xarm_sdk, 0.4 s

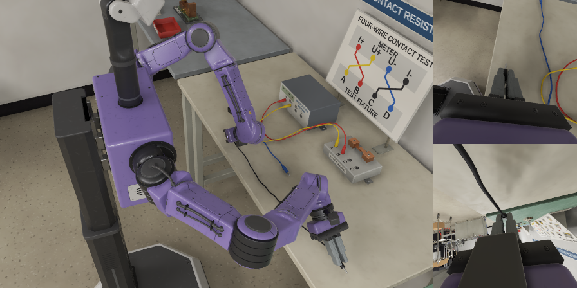R 500 -464 58, 13 -71 -69, 99 11 7, 10. L 401 143 44, -6 76 -65, 100 7 0, 10. Base. Camera -20 -963 1060, 23 70 -67, 95 -32 0
right.set_servo_cartesian([500.0, -464.2, 58.2, 174.0, 46.1, 91.9])
right.set_gripper_position(91)
left.set_servo_cartesian([400.7, 142.5, 44.2, -179.7, -49.8, 93.9])
left.set_gripper_position(86)
base.move(0.0, 0.0, 0.0)

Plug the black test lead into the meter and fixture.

right.set_servo_cartesian([519.8, -435.5, 120.1, 163.9, 32.6, 73.8])
right.set_gripper_position(0)
left.set_servo_cartesian([425.3, 142.9, 79.9, -180.0, -50.0, 79.7])
left.set_gripper_position(0)
